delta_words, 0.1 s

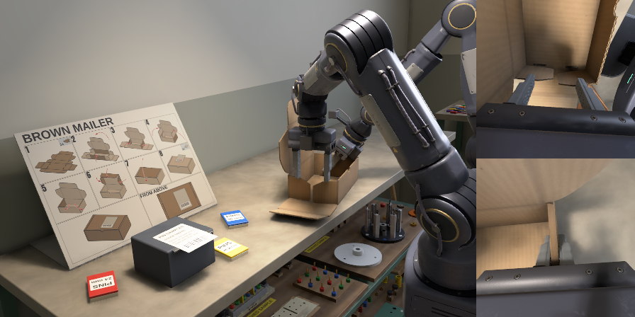R 251 420 1271, -51 82 27, 47 0 88, 9. L 171 370 1074, 0 100 0, 88 0 -48, 68. Base. Camera 1297, -1 28 96, 100 5 0

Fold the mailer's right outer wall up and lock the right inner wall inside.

R down 18 cw 1 close 3 L right 2 down 10 near 2 tipaway 0 open 1 B500500500
